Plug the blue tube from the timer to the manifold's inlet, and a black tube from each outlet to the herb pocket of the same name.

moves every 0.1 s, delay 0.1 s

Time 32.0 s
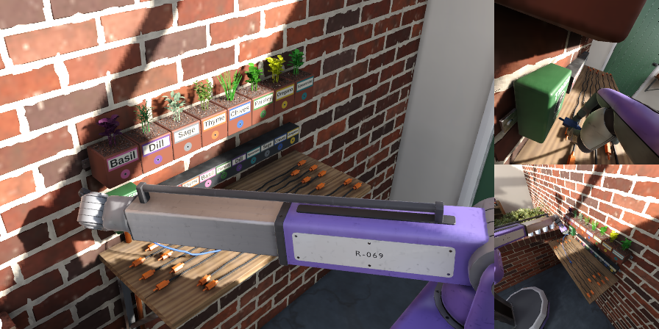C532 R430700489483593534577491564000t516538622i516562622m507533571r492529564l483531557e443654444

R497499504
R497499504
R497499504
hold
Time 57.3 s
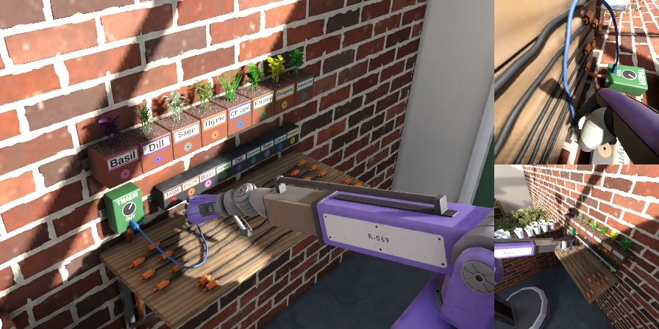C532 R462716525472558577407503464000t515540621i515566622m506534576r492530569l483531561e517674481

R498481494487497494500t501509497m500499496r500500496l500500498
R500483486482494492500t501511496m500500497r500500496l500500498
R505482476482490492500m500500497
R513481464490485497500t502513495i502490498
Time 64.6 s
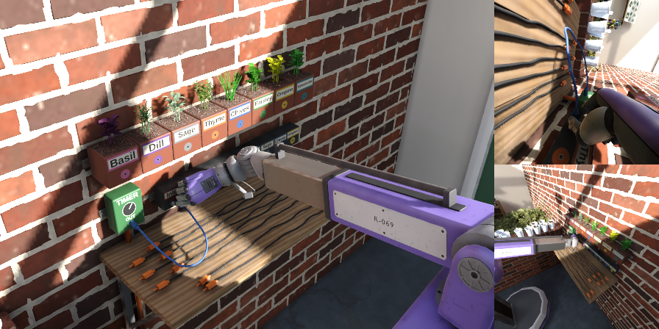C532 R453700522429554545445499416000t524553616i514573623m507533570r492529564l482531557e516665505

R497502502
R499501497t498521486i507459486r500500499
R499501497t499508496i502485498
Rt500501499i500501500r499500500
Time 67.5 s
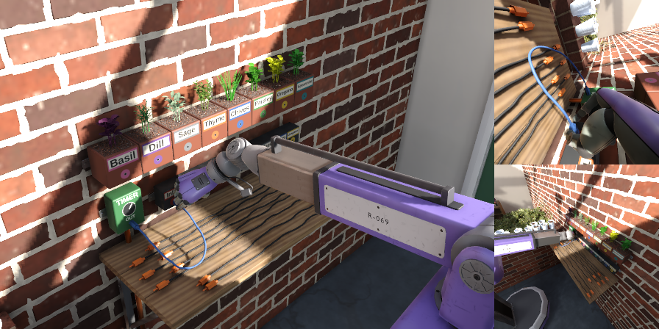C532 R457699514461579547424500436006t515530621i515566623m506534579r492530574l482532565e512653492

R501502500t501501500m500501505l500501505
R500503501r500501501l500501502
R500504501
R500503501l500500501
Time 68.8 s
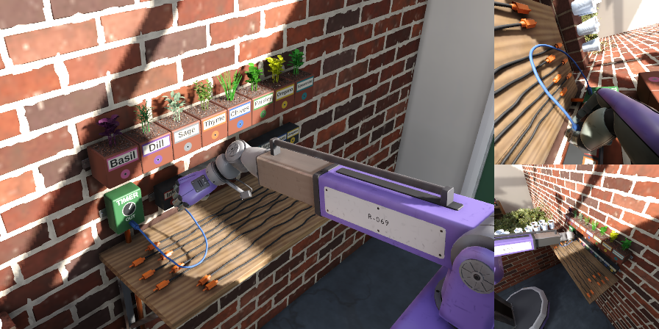C532 R457701514460579547424500435000t515536622i516562622m506536587r491532578l482532570e512654492

Rt500505500i500498500
Rt500505499i501496499
Rt500505499i501495499
hold
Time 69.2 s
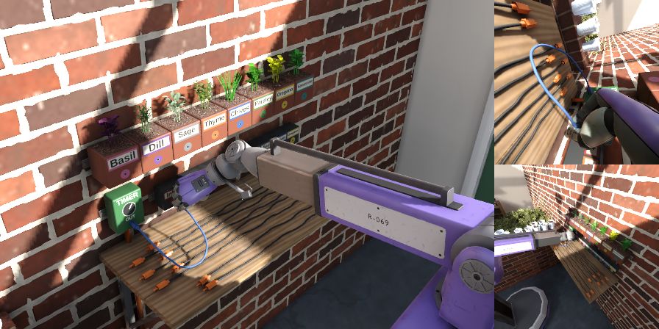C532 R457701514460579547424500435000t516540623i516562622m506537587r491532578l482532570e512654492

Rt499502499i499507501
Rt500508496i500499500m500499498r500499498l501500500
Rt501515493i501491498m500498496r500499496l501499496
Rt501518492i502485496m500498496l502499496
Rt501517492i502485496m500498496r500499496
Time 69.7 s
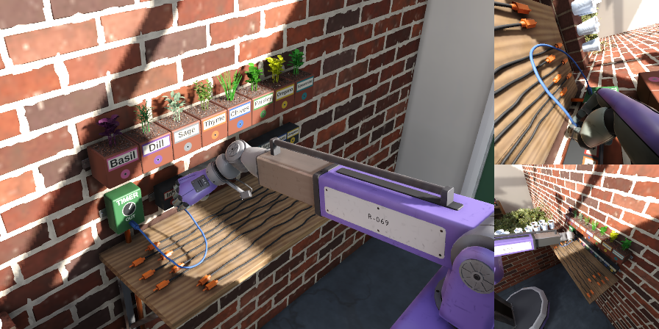C532 R457701514460579547424500435000t516543621i516562622m506537586r491531577l482532569e512654492

Rt501518492i502485496m500498496r500499496l502500496
R500498501t501519492i502484496m500498496r500499496l501499496
R499498502t502520491i503483495m501498496r500499496
Rt501522490i503482494m501498496r500499496l501499496
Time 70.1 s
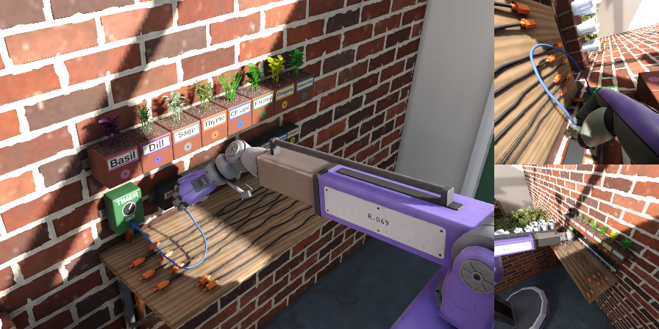C532 R457701514460579547424500435000t516544621i516560622m506536583r492530572l483531563e512654492

R500498502t502523489i504480493m501499496r500499496
Rr500499496l501500497
Rm500499496r500499496l500500498
R499499503m500499496r500500496
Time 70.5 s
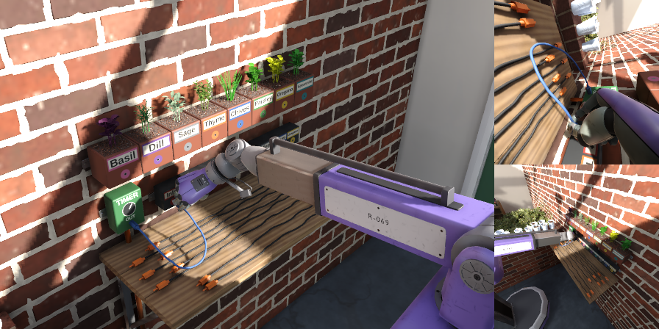C532 R456700515460579547424500435000t519545621i520561622m507536581r492529568l484530559e512654493

R498499505
R497499507m500499496r500500497l500501499
R496500508m500499496r500500497
R495500509
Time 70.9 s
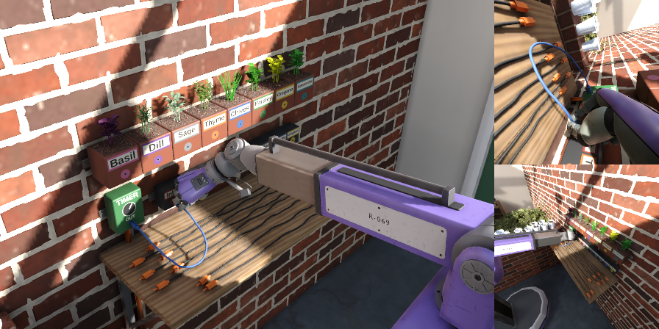C532 R456700516460579547424500435000t520546621i522562623m506535577r492528566l483531557e511654494

R494501510m500499496r500501497
R494501510
R494501510m500499497
Rm501499497r500500499
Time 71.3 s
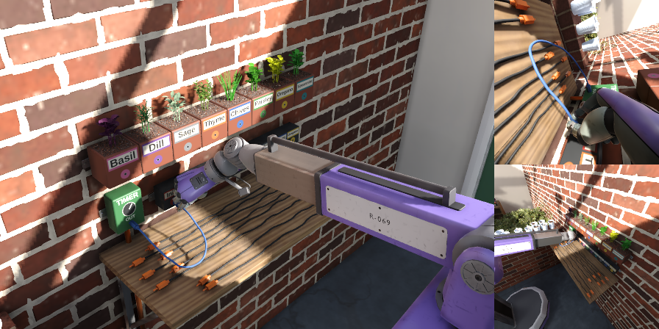C532 R456700517460579546424500435000t521547621i522563623m506534573r492529564l483531556e510654495

hold
hold
R495498509
R495496510
hold
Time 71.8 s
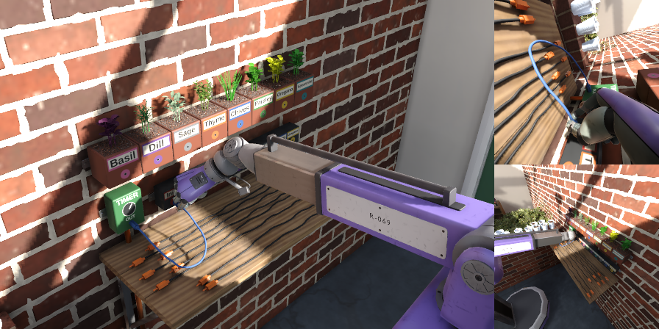C532 R455700517460579546424500434000t522547621i523563623m507533571r492529564l483531556e510654496

R494499511
hold
hold
hold
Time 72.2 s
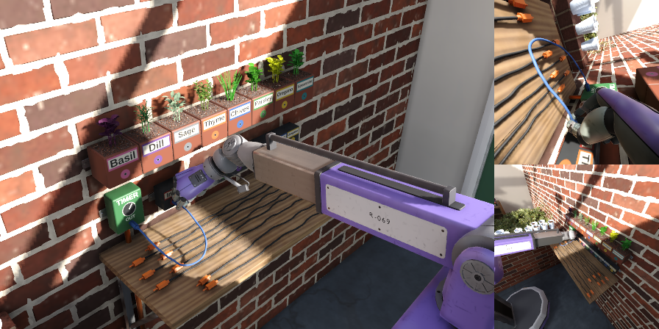C532 R455699518460579546424500434000t522547621i523564623m507533571r492529564l483531556e510653497

hold
hold
R498499503
R500499499
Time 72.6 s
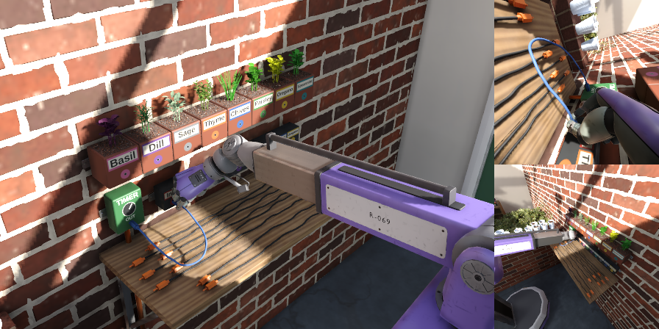C532 R455699518460579546424500434000t522547621i523564623m507533571r492529564l483531556e510653497

R502499496
R502498495t497519490i497477492m500499499
Rt497511494i497481494m500500502r500500502l500500502
R501497498t497495499i497492498m500501509r499501506l500500506
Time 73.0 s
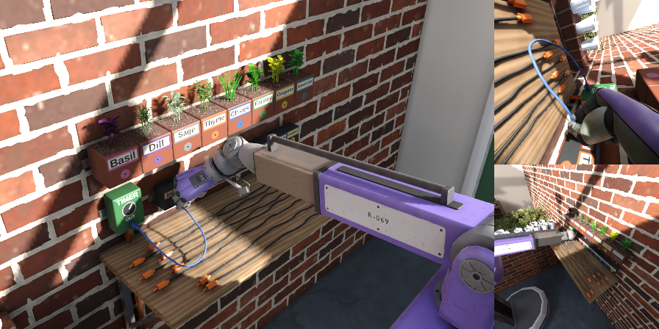C532 R455699517461579547424500435000t519547621i520564623m507533571r492529564l483531556e511653495

Rt498485501i499501500m499502513r499502512l500500510
Rt498484501i499503501
Rt498485501i498505501r500501507
R502498500t499494500m500502504r500501503l500501502
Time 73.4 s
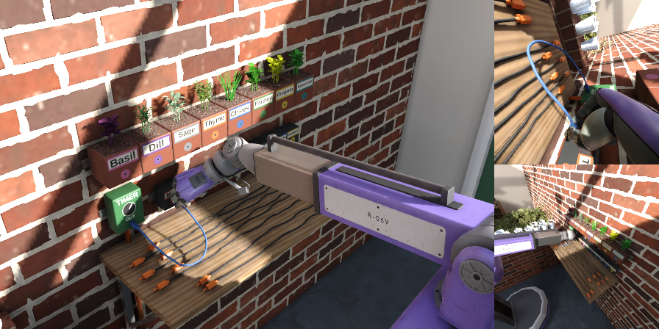C532 R455699516460579547424500435000t516535622i516563622m506535582r491530574l483531565e510653494

R504493497i499502500m500501503r500501502l500501505
R507485495t500501500i499500500
R513474492500501500500i500499500r500500501
R520465492501503500500
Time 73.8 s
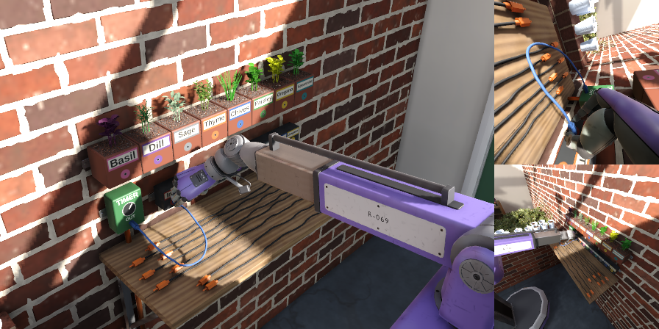C532 R456697515460579547424500435008t515529622i515567623m506536586r491532578l483532569e512651493

R533459499502508500500
R544459508503513500500l500501501
R552467520504517500500
R554476529505519500500
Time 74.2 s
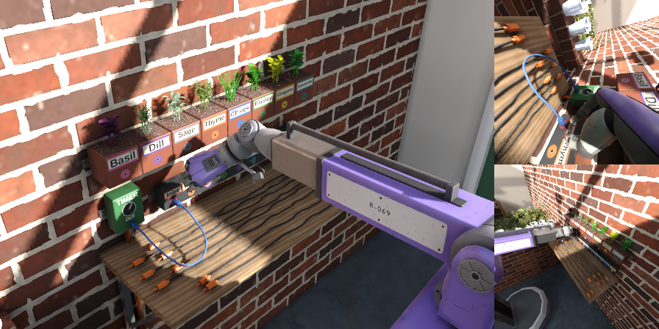C532 R467683515465578552418502443007t515529622i515566623m506536587r491532579l482532570e522639488

R554487537505521499500
R552493540505522499500
R551499543505522499500
R551503545506522499500
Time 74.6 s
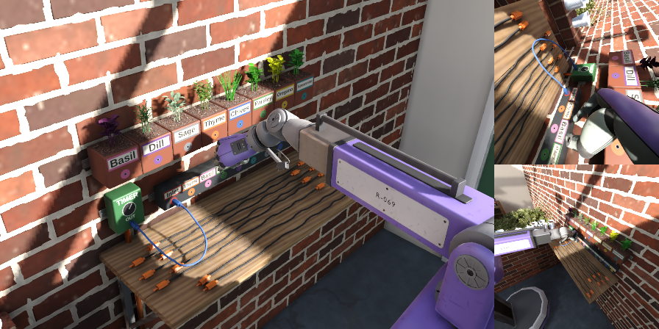C532 R488676528481575564406505466007t515529622i515566623m506536587r491532579l482532570e537634487

R550506546506522499500
R548507547506522499500
R548509548506523499500
R547510548506523499500
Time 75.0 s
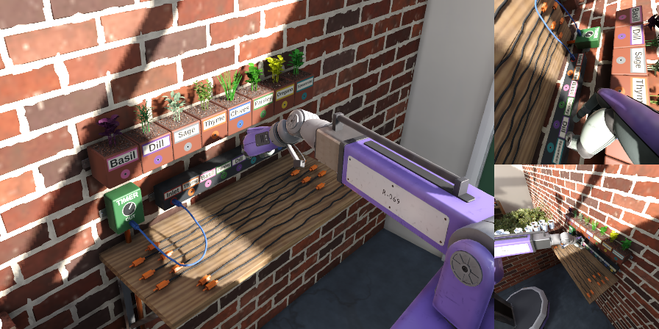C532 R508678545501570571400507495007t515529622i515566623m506536587r491532579l482532570e547636492

R546512548506522499500
R545513549506522499500
R543515550505521499500
R542518551505522499500
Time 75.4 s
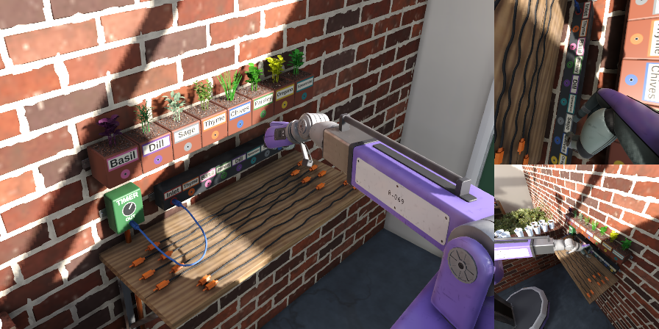C532 R526682564522565573403507524007t515529622i515566623m506536587r491532579l482532570e552642500

R539521552505521499500
R535526552506520499500
R528530551505518499500
R520534547504515499500
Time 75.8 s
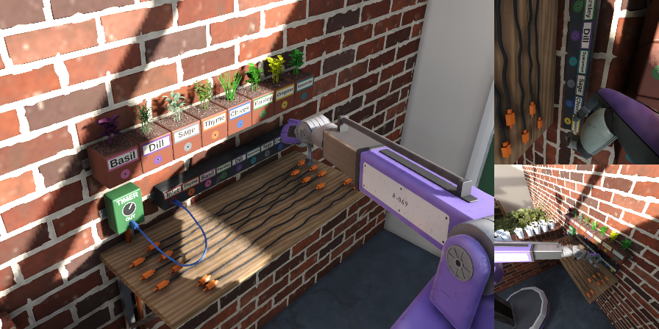C532 R542689583542561567413505550007t515529622i515566623m506536587r491532579l482532570e555651514

R509532537503511499500
R501528525502506499500
R496522515
R495517509501501500500
